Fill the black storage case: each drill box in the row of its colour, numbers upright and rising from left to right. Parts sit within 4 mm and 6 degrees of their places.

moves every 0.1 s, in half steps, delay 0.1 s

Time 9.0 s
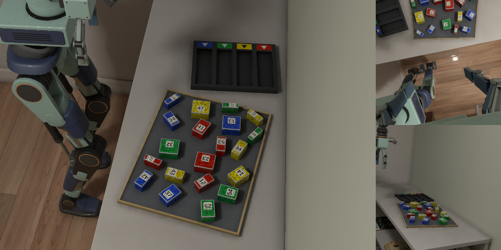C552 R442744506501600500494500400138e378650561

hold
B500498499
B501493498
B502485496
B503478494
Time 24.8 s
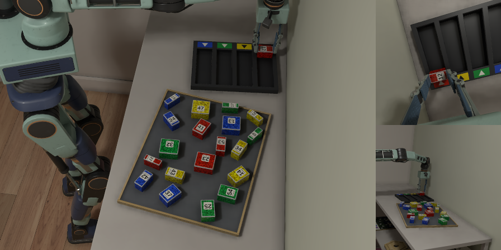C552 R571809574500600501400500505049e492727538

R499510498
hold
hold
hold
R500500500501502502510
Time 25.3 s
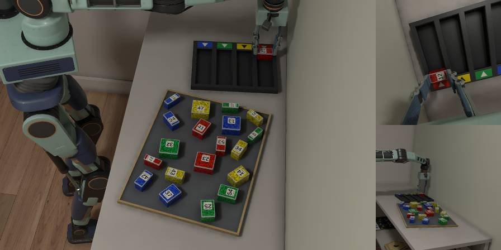C552 R571811574500600501400500505049e492728538

R501500502501500502505
R501500502500500500500
hold
R499490498
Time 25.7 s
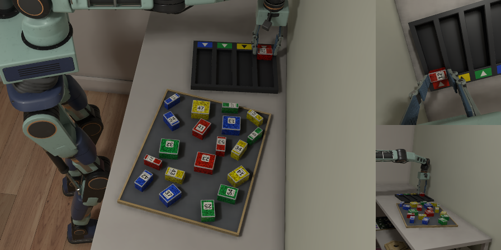C552 R571811575500600501400499506054e492728539

R500476500
R493460486500494500500
R480450460500486500500
R468452433500476500500
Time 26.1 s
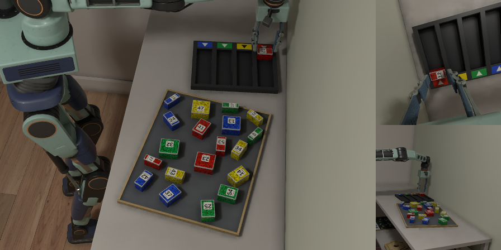C552 R570805572500600500400500503054e492725536

R459466413500468500500
R453482402501466502508
R453492402501466502500e456466409
R452498402501464502500e454464421
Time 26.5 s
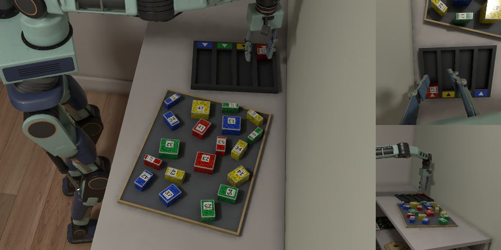C552 R562799553501600501402501480061e485716516

R451500401501464502500e450472424
R452502398501464502500
R453502400501464502500
R453500400501464502500
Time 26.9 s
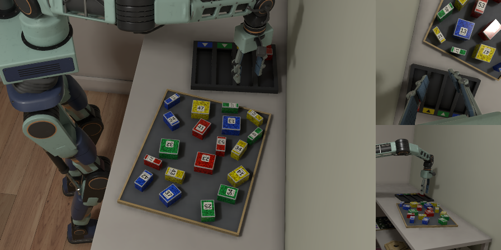C552 R552799532501600501411501454062e474710498

R454500404501464502500
R454500404498464501500
R451500401498464501500
R451500401501466502500
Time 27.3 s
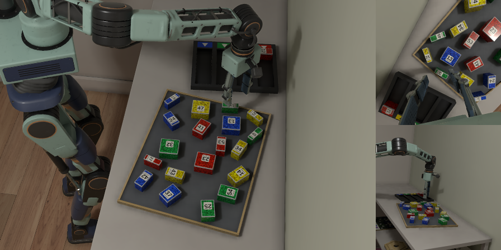C552 R542799510501600501427501432062e462708484

R453500400501464502500
R453502402498464501500
R452502402498464501500
R452502402500464500500e448490473
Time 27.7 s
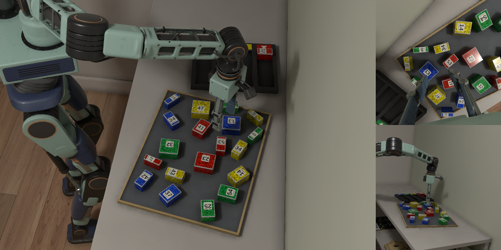C552 R531799489501600501448501415062e448708474

R453504402500466500500
R458506409498468501500
R466514425498472501500
R475516447498480501500
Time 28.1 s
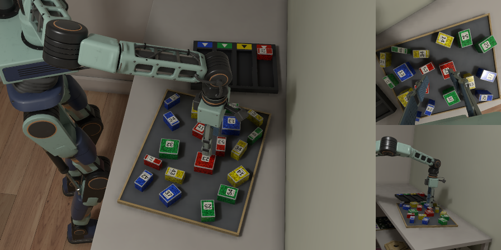C552 R522800468501600501470501405062e437708468

R485518469500488500500e492506494
R493514486e501496502
R498510494498498501500e506490506
Re508490506
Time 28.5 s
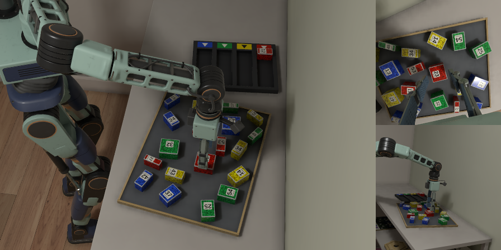C552 R519803462501600501478501402062e434710466

hold
hold
hold
R499514503
R497526503
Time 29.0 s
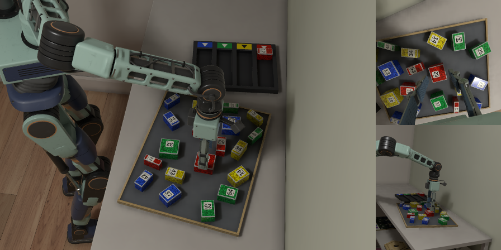C552 R519804462500600500478500402062e435708467

R499530503
R500524500500500500492
R499518498
R499510498
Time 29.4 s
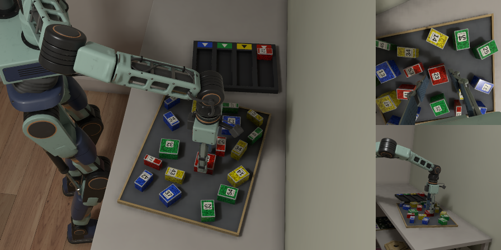C552 R519809463500600500478500402059e435711466

R500504500
hold
R500500500500500500489
R500500500
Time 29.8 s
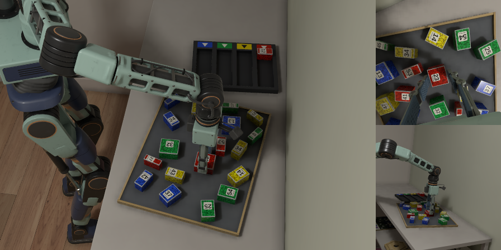C552 R519811463501600500478500402054e436712466

hold
hold
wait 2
R500484500
R501468502
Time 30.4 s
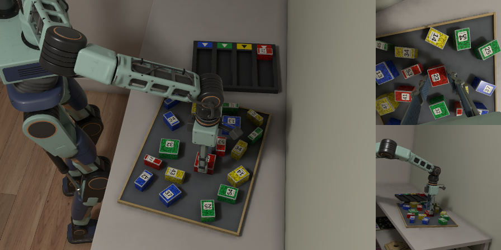C552 R519811463501600500478500402049e436712466

R506450511500496500500
R512444523499488503500
R526452552499474503500
R542466579500462500500
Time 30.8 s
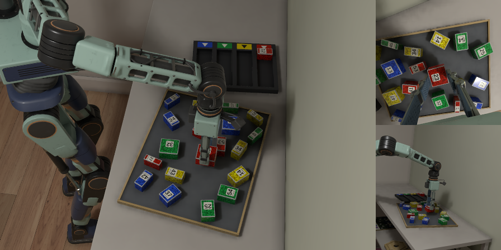C552 R520801465500600500482500402049e436707468

R548482591500456500500
R549492593500452500500
R549498593500454500500
R550500595502454499500
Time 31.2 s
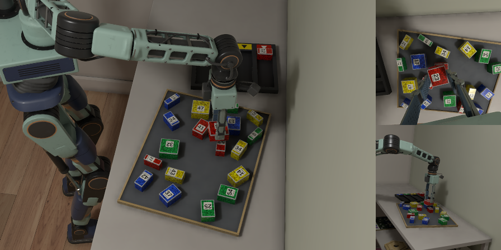C552 R530796483500600499514499401049e445705473

R550500595502454499500
R549500593502454499500
R549500593500454500500
R549500593500454500500e559500554
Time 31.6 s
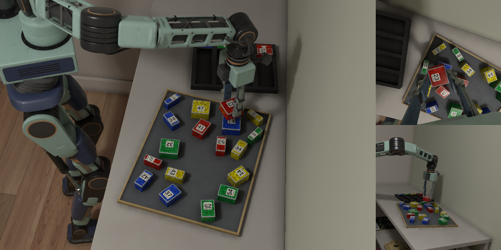C552 R540796504500600500547500412049e457708480

R549500593501454497500e561498559
R549498593501454497500
R550500595501454497500
R549500593499454498500
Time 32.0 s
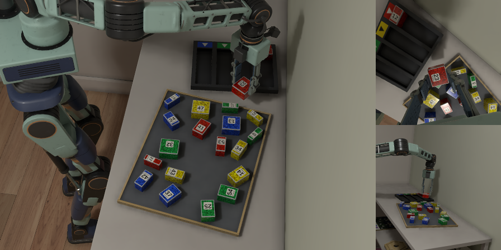C552 R550796524500600501574501433049e470710493

R549500593500454500500e553508579
R549500593499454498500e553508585
R549500593499454498500
R548506589499456498500
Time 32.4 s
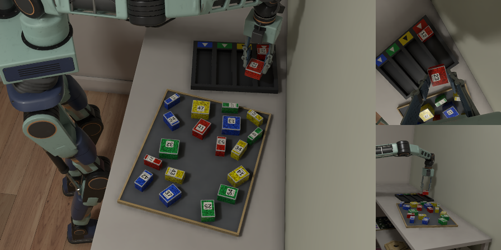C552 R561796545500600501593501463049e482713509

R541512575501462497500
R531518559501470497500
R519518536499482498500
R510516518500492500500
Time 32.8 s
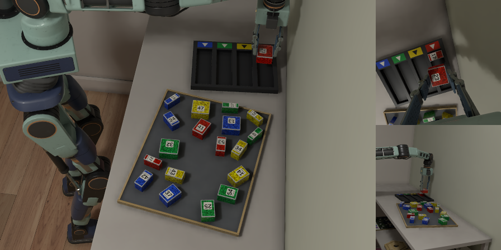C552 R569799562500600501600500491049e489720526

R505510507
R501506502502498499500
R500504500
R500502500500500500500
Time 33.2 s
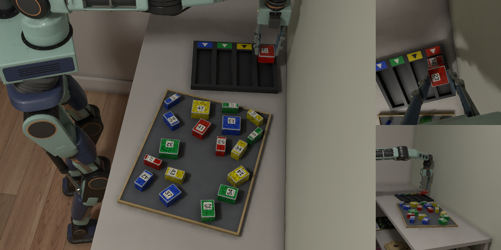C552 R570802564500600501600500495049e490722529

R500500500
hold
hold
R501506497
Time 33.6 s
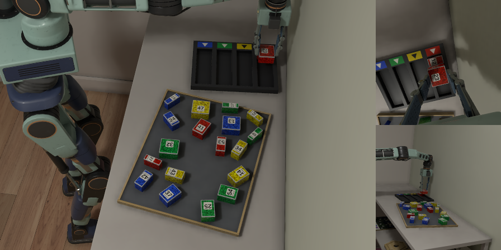C552 R571802564500600501600500495049e490722529

R501514496
R501522497
R501526502
R499528504
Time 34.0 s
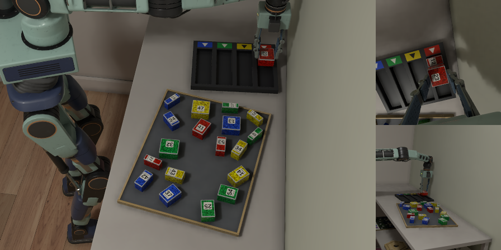C552 R571805564500600501600500495049e490724529

R499528504
R501522502
R501516502
R500508500
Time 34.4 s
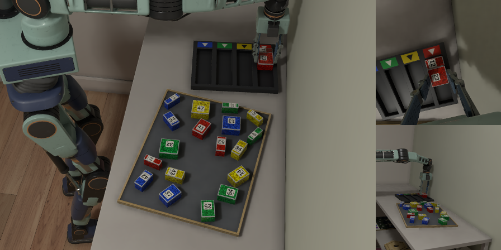C552 R571811564500600501600500495049e491727530

hold
hold
R500500500498502501510
R500500500498502501504
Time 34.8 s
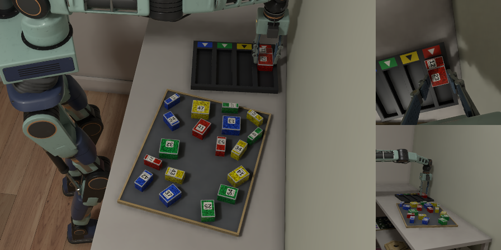C552 R571811564500600501600500495049e491727530

R500500500500500500500
hold
R500498500
R498484501
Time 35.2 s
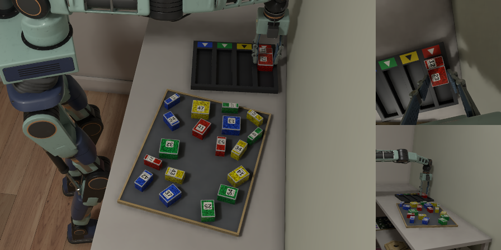C552 R571811564500600500600500494053e491728530

R497468497
R481452477500502500500
R462446456500506500500
R444456435500508500500
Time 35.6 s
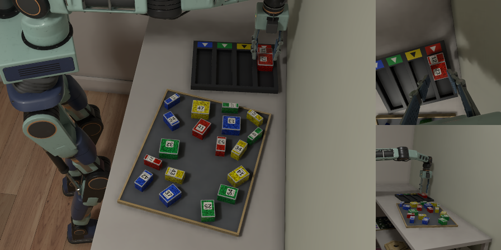C552 R568804561500600500600500493053e490723527

R432472424501508502509
R425488418501508502500
R424496416501510502500
R424500416501510502500
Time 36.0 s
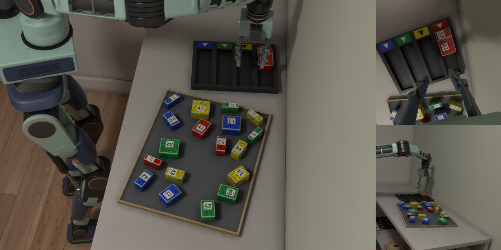C552 R554799545501600500599499487062e479712506

R427502417501508502500
R427500417501508502500
R427500417501510502500
R428500419501510502500
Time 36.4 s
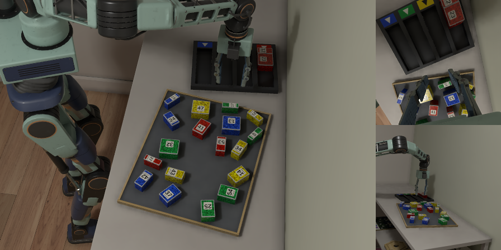C552 R538799526501600500598499480062e465705488

R428500419501508502500
R427500417501508502500
R428500419501510502500
R427500417499510503500
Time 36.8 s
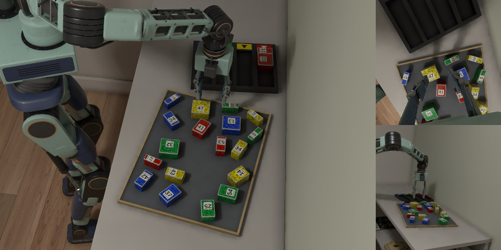C552 R523799509501600500596499474062e447701477

R424500416499508503500
R427500417501508502500
R428500419501510502500
R428502419501510502500
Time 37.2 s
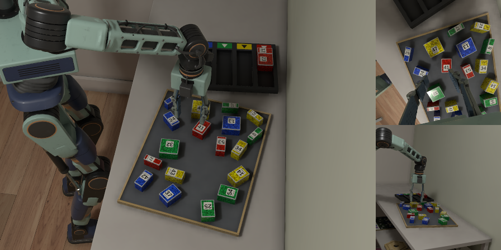C552 R507799491501600501594500467062e429697469

R428502419500508500500
R427502417498508501500
R431504422499510503500
R440510430499508503500
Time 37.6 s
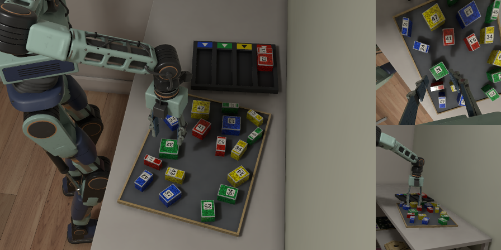C552 R491799473501600500592499461062e411696466

R451516445500506500500
R467518465
R483516482
R495512493
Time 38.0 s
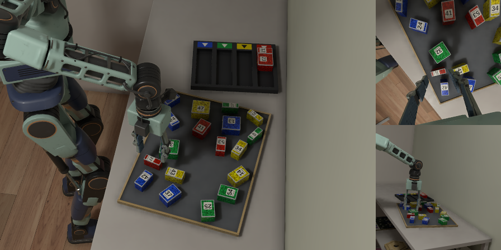C552 R482802462501600501590500457062e401697465

R499508498
hold
hold
hold
R502514499500502500500
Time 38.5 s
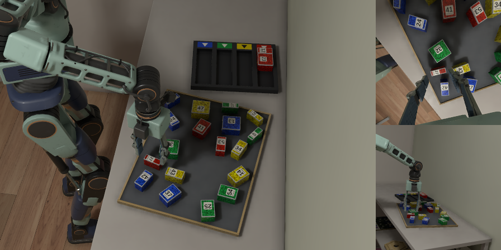C552 R482804462501600500590500457062e401698465

R502528499
R502530499
R500524500500500500492
R500518500
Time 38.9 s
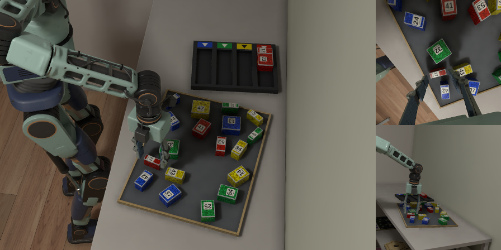C552 R482808462500600501590500456062e402700463

R502510499
hold
R500500500
R500500500498500501489
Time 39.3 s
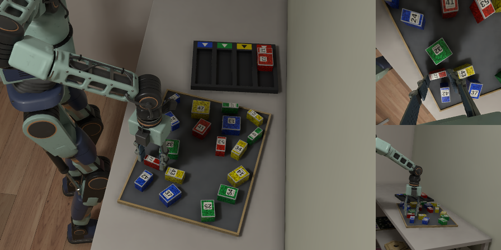C552 R482811462500600501590500457054e403702463

hold
R500500500500500500500
hold
hold
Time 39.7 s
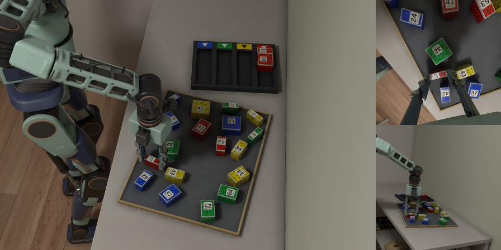C552 R482811462500600500590500457049e403701463

hold
R501484502
R501466504
R513448513500498500500
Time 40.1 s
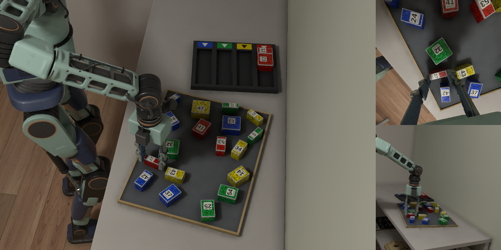C552 R482810462500600500590500456049e403701463

R526440527500496500500
R549450549500494500500
R566470568501492502500
R574488574501492502500
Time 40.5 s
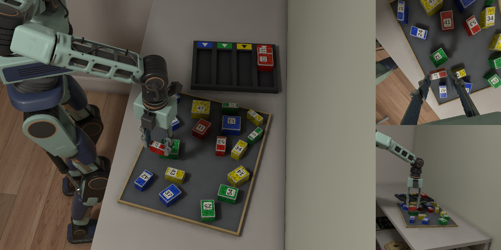C552 R488798468501600500591499459049e406695466

R575496576500490500500
R573500576501490497500
R574500574501490497500e576516512
R574500574500492500500e577518516
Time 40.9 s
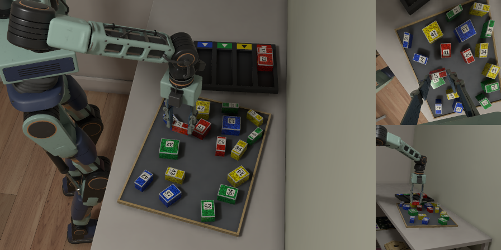C552 R504796484500600500594500465049e423695469

R575500578500492500500
R575500578499490498500
R575500576501490497500
R575500576501490497500
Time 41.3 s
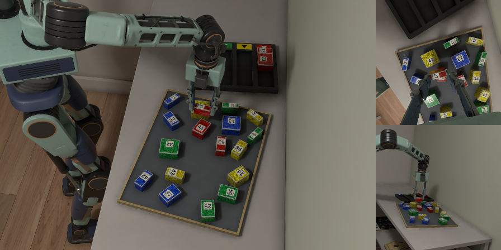C552 R520796501499600500596500472049e441699474

R572502575500490500500
R575500576499490498500
R575500576499492498500
R575500576499492498500
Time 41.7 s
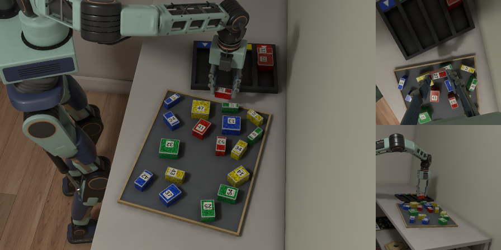C552 R535797518499600500598501479049e458703483

R575500576499490498500
R575500576501490497500
R575500576501490497500
R575502576499490498500
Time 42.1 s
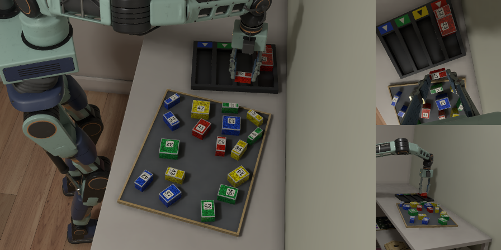C552 R551797534499600500599501486049e473709497

R572508573499492498500
R562512563499492498500
R548516547499494498500
R529518530499496498500
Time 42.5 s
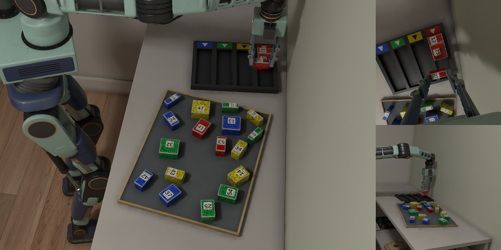C552 R566798550499600501600501492049e486717516

R515516514
R506510504
R502506499
R500504500
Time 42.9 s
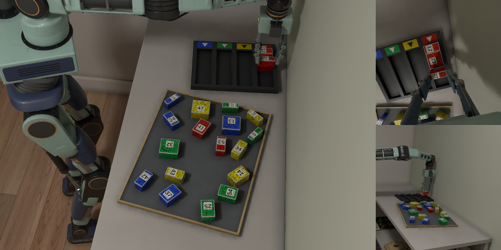C552 R570801554500600500600500494049e489721523

hold
hold
R500508500
R502516499
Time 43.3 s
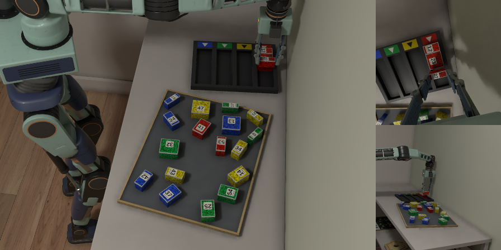C552 R570802554500600500600500494049e489722523

R502524499
R500526500
R499528503
R499526503
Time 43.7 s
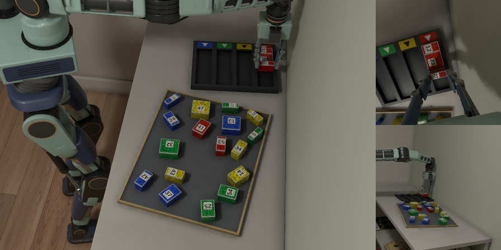C552 R570807554500600500600500494049e489724523

R501522502e499500504
R500516500e499496504
R500508500e501498504
hold
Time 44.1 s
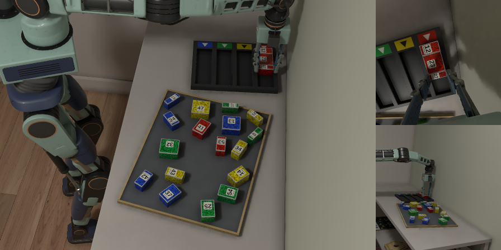C552 R570812554500600500600500494049e489725524

hold
hold
R500502500500500500510
R500502500500500500505
hold
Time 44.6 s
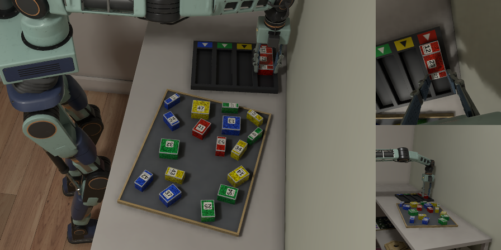C552 R570812554500600500600500494051e489725524

hold
hold
hold
R500492500
R500478500
